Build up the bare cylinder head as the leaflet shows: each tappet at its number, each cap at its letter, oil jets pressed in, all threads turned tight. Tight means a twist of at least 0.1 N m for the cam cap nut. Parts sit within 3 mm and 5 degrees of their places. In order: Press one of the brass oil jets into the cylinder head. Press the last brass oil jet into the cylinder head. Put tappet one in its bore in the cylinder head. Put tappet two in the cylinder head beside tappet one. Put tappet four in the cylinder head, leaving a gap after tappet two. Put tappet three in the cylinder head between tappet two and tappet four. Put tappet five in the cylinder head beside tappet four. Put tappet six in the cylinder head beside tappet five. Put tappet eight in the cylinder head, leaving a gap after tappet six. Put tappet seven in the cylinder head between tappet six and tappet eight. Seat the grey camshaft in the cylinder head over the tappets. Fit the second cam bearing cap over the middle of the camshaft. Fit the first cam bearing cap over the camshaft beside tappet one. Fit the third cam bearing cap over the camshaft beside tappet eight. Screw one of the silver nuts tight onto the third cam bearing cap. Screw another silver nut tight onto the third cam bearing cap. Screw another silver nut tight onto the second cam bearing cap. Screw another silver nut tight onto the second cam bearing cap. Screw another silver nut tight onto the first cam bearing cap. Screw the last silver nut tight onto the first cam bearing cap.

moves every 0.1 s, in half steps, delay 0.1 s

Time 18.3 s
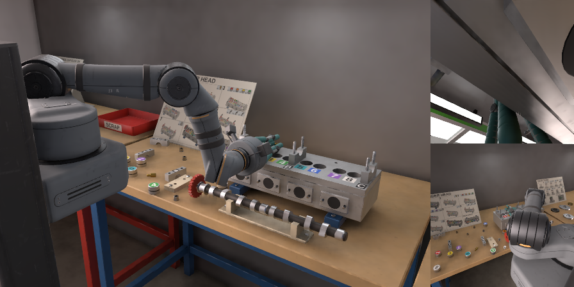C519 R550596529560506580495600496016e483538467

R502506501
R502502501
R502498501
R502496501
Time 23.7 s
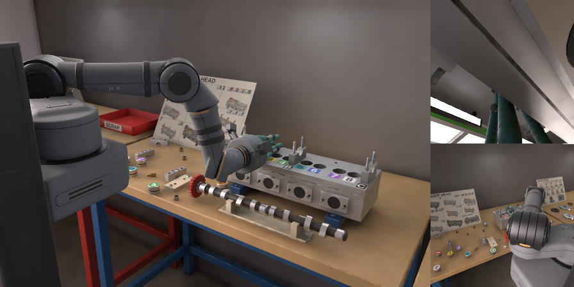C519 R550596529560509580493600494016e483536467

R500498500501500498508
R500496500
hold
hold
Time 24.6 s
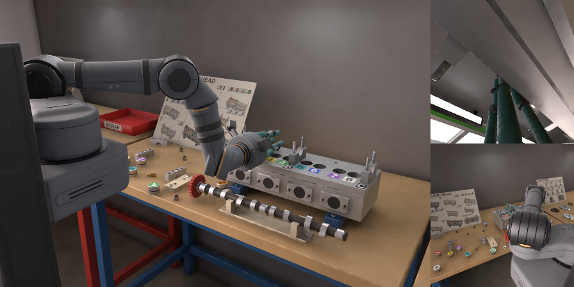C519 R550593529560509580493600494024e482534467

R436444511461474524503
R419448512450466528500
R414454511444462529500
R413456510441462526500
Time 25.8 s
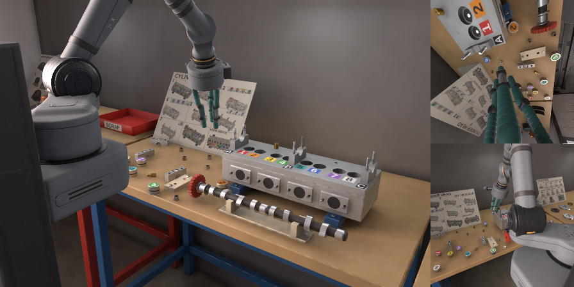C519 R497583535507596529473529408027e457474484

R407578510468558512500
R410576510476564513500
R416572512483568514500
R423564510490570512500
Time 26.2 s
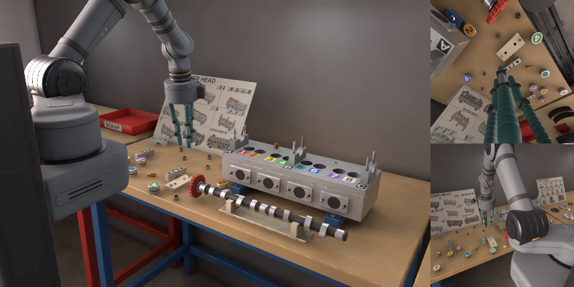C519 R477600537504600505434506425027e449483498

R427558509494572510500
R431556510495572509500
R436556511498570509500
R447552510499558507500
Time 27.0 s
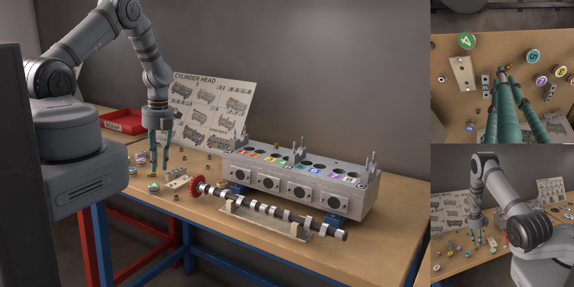C519 R455621540494600499400494495027e442499510

hold
R500510500500494500500
R500522500499492502500
R500526500499492502500
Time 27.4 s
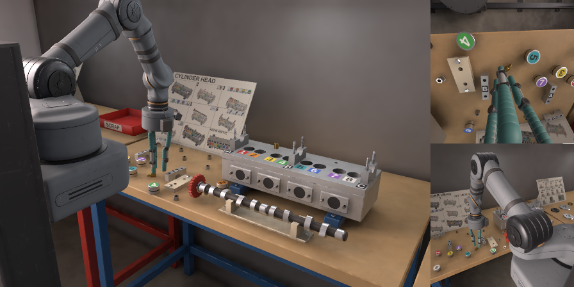C519 R454622540493600499401493493027e443500511

R502524501500494500480
R499514502500498500500
R497506500500502500500
hold
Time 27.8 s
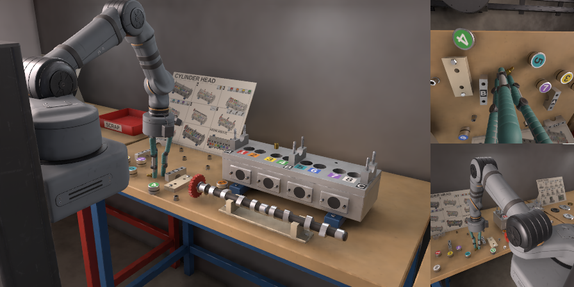C519 R455626540493600498401492490018e444503513

R498502499500504500500
hold
hold
hold
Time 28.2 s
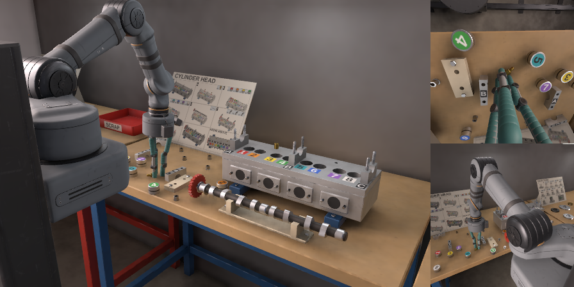C519 R454626540493600499401492492016e444503513

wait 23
R499490502
R504474498500498500500
R536454489501492496500
R570438476501488493500
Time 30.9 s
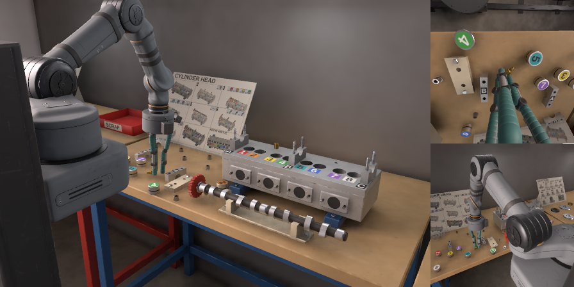C519 R455623540493600499401493490016e443501512

R595432468501484493500
R605436466499482492500
R609436464499480489500
R609436464502480486500
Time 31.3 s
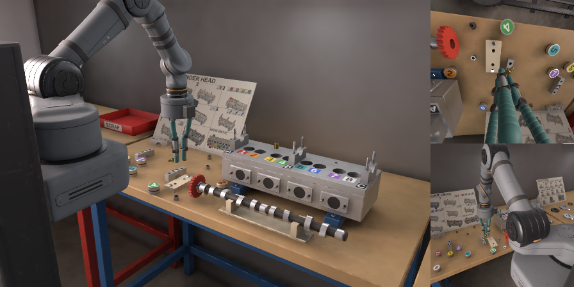C519 R476608533499600500402499478016e451491504

R611436463504480483500
R612436464505480478500
R611436466508480475500
R609436467509480474500
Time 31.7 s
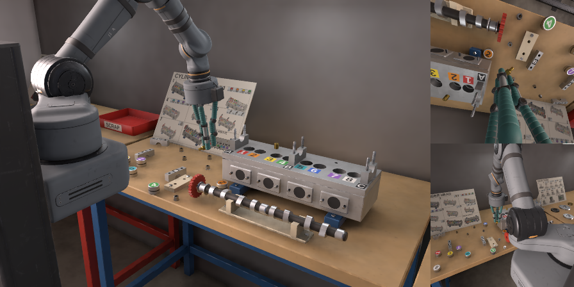C519 R500594526513599505408514464016e457483494

R611434466511480472500e506476450
R609434467515480470500
R603444472518482470500
R596454474518484470500
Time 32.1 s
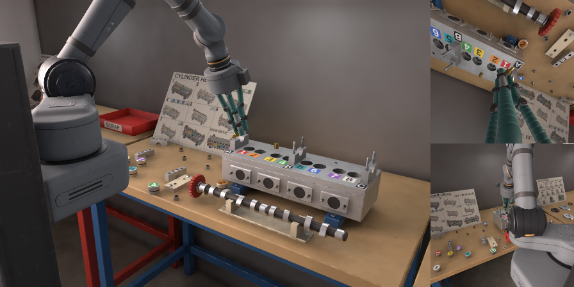C519 R524580519532593519420537453016e459477483

R589466476518484470500
R585478475520486470500
R579486475520488470500e499568452
R580490477522486469500e506586444
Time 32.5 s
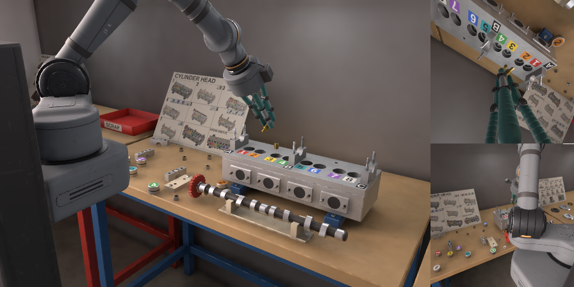C519 R544574514547581535435559452016e463478475

R587494475526484467500e519598435
R599502474530484465500e534614432
R606516472538480462500e557638430
R610530473546478455500e584660438
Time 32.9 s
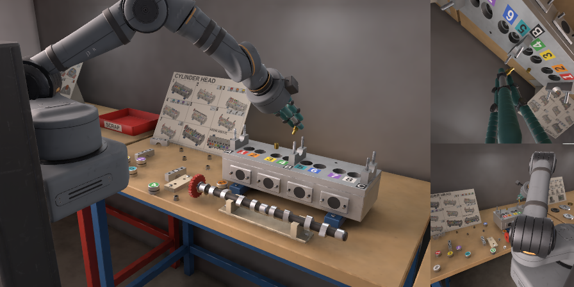C519 R563574508558560555456580459016e468498462

R603540472547480454500e595670450
R589550476546484458500
R567554481540488466500
R537554487528492477500
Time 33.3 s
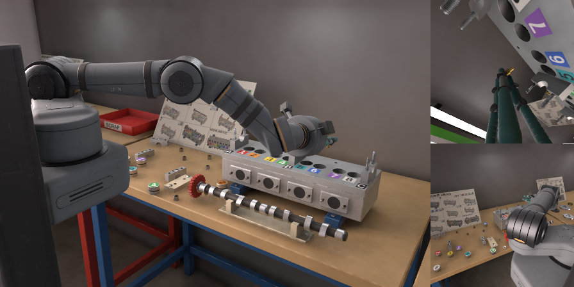C519 R585583502561520577488598484016e487533452

R515546495515496489500
R502526501
R499508502503500500500
R499500502
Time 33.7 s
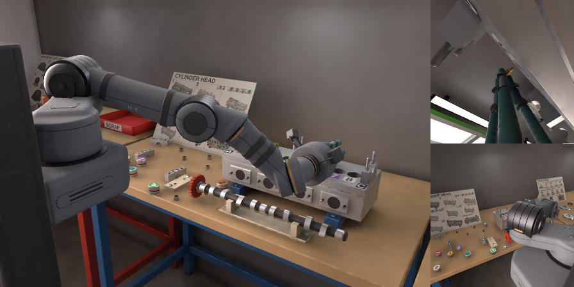C519 R588591501560508579496600493016e495553450

hold
hold
hold
hold
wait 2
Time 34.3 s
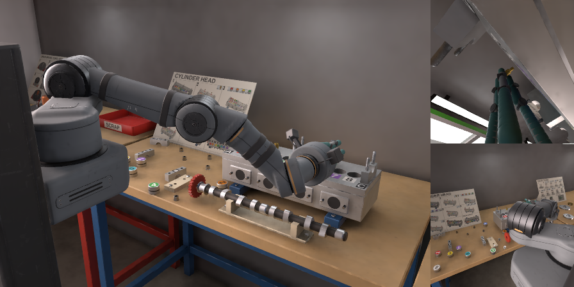C519 R588591501560507579496600494016e495553450

R500504500
R498508499501498498500
R498510499
R500512500501500498500
R500510500
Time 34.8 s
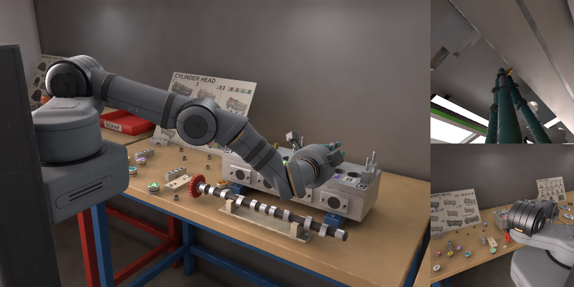C519 R588592501560506580497600494016e495555450

R500510500498500499500
R500514500
R500518500
R500524500
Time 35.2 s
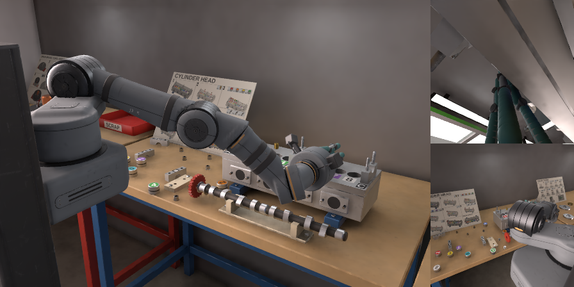C519 R588593501560505580499600495016e496557450

R500528500496500502500
R500532500
R500536503
R499538504
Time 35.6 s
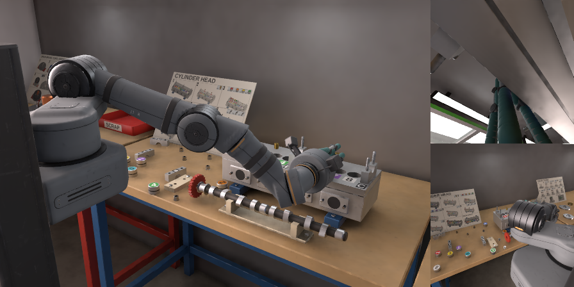C519 R588593500560502580500600497016e496559450

R503504503500500500500
hold
hold
hold
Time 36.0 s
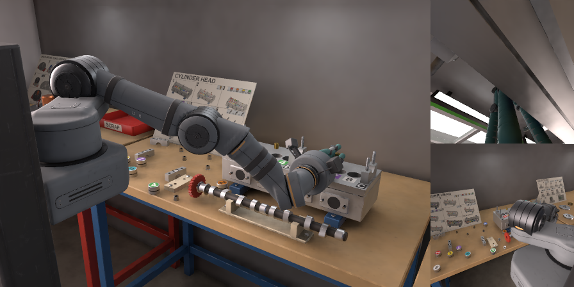C519 R589594501560501580501600498017e496560450

hold
hold
R502488501
R500478500
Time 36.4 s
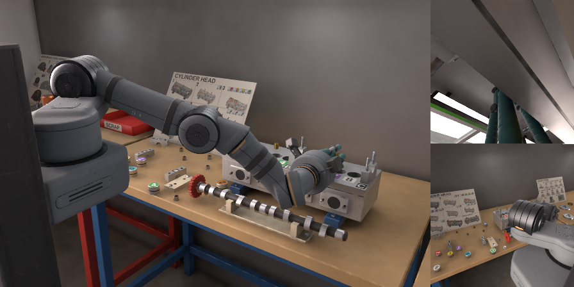C519 R589594501560502580501600497016e496559450

R498482499
hold
hold
hold
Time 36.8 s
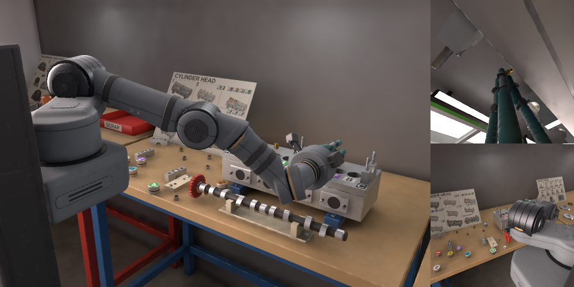C519 R589591501560502580501600497016e496557450

hold
hold
hold
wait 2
R500502500497500500500
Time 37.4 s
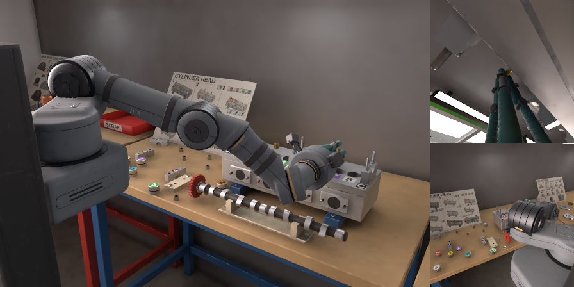C519 R589591501560502580501600497016e496557450

R499506502494500500500
R496510502493502502500
R496512502494502500500
R499512502497500497500
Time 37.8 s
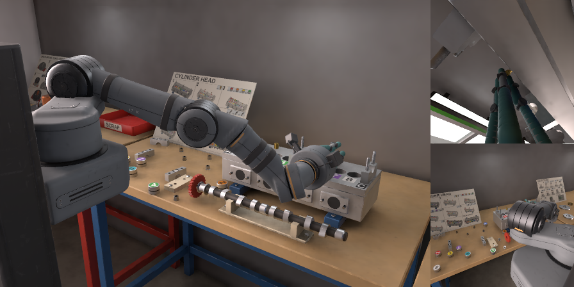C519 R588592501561505579500600494016e495556450

R500512500498500496500
R501512498497500495500
R500514500
R500512500498500496500
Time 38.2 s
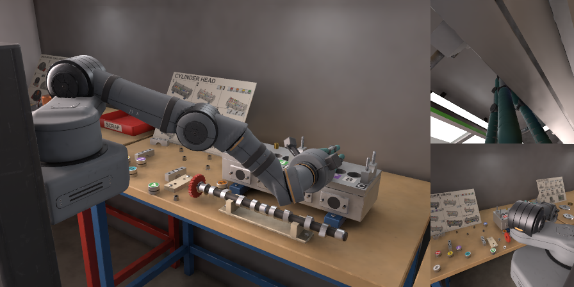C519 R588595501561505579503600491016e495558450

R500512500
R500510500
R500516500
R500518500
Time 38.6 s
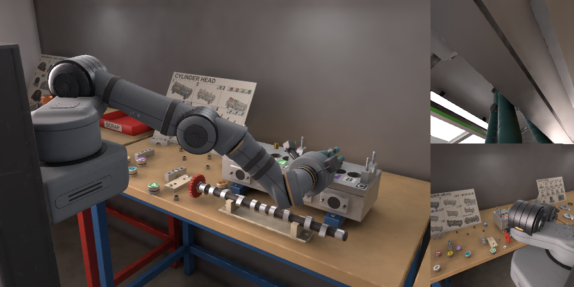C519 R588596501561504579505600491016e496560451

R500518500
hold
hold
R500520500
R500522500
hold
hold
R500524500
hold
R500526500
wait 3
R500528500
hold
hold
R500524500
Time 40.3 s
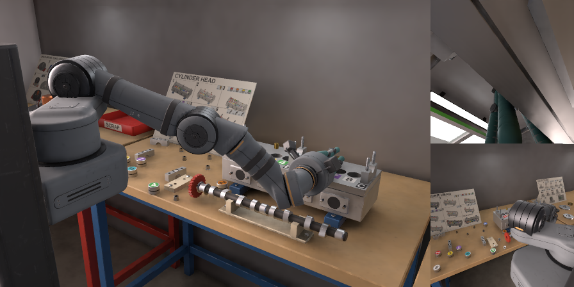C519 R588596501561504579504600491016e496560451

R500518500
R500512500
R500506500
R500502500
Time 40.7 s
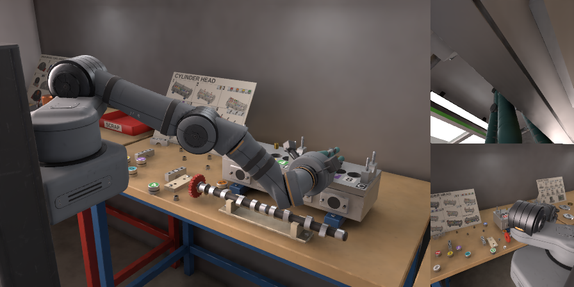C519 R588596501561504579504600491016e496560451

R500496500
hold
hold
hold
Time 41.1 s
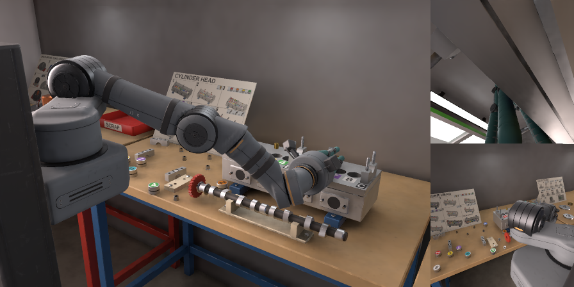C519 R588596501561505579504599491016e495559450

R500490500
R500480500
R500476500
R501480498
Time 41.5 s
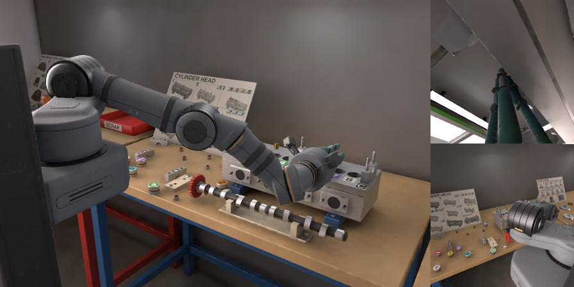C519 R588593501561505579504599491016e495558450

R500490500
R499498502
hold
hold
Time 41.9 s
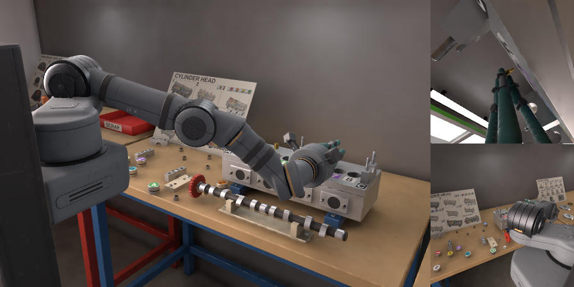C519 R588591501561505579504599491016e494556450

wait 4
R500502500
R501506498
R501508498
R500510500
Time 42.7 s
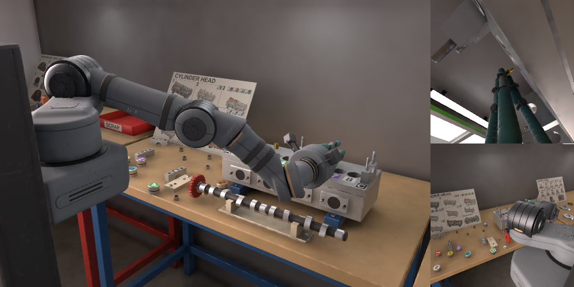C519 R588591501561505579505599491016e495556450

R499510502
R500510500
R500510500501500498500
R500510500
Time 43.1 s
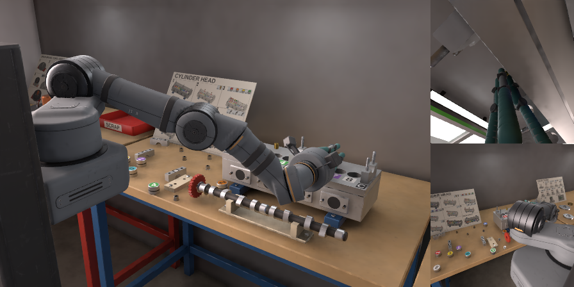C519 R588594501561504579505599491016e495558450

R500512500
R501510498
R501510498
R501510498
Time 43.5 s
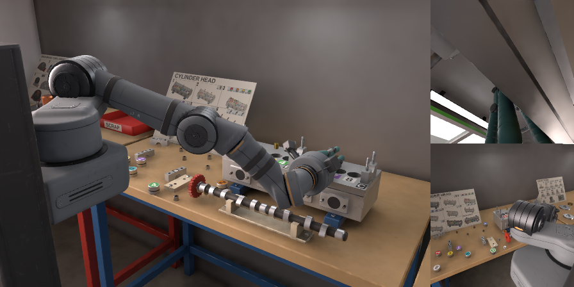C519 R588596501561504580505600492016e495560450

R501512498500500500500
R501516498
R500518500
hold
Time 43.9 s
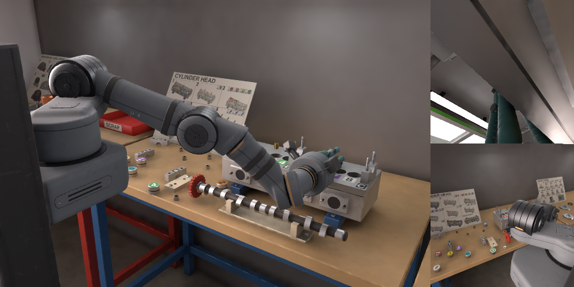C519 R588596501561504579504600492016e496560450

hold
R500520500
R500522500
hold
hold
R500524500
R500526500
hold
hold
R500528500
hold
R500530500
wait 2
R500524500
R500518500
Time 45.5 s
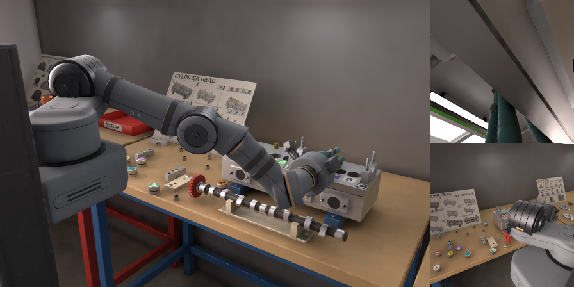C519 R588596501561504579504600492016e496560451

R500512500
R500506500
R501500498
R501496498
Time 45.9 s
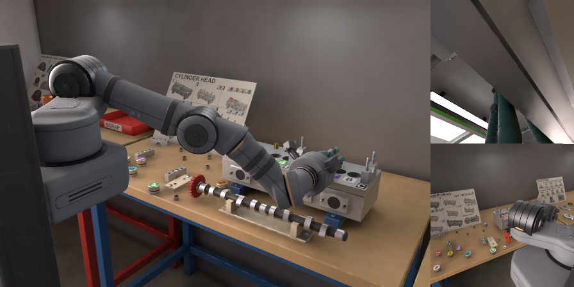C519 R588596501561504579504600492016e496560450

hold
R501496498
hold
hold
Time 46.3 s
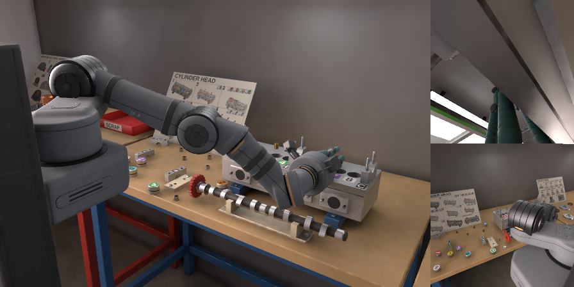C519 R588596501560504580505600492016e496560450

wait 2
R501490498
R501482498
R501480498
R500482500
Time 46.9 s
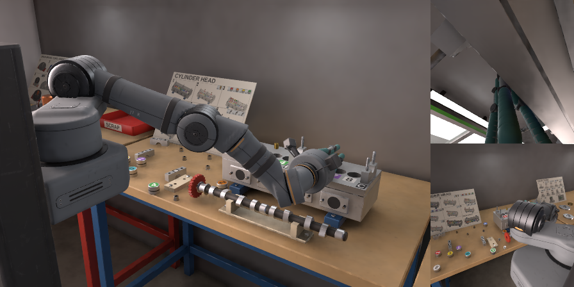C519 R588593501560504580505600492016e495558450

hold
R499496502
hold
hold
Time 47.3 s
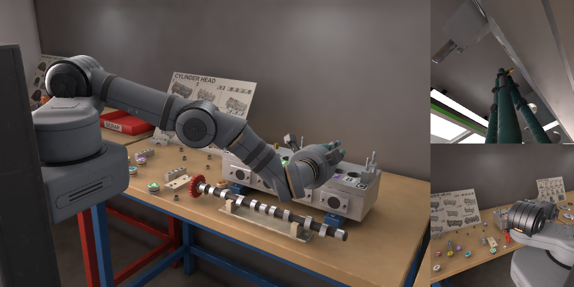C519 R588591501561504579505600492016e495556450

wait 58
R500504500
R500508500
R500510500501500498500
R500510500
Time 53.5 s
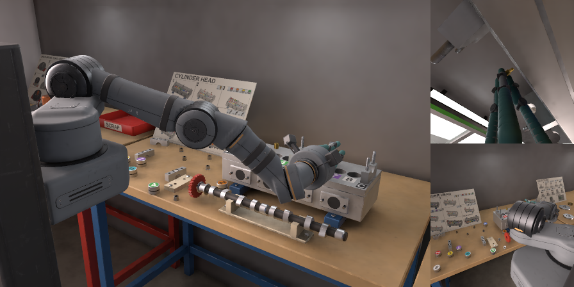C519 R588592501560504580505600492016e495557450

R500512500
R500512500502500501500
R500510500
R501510498
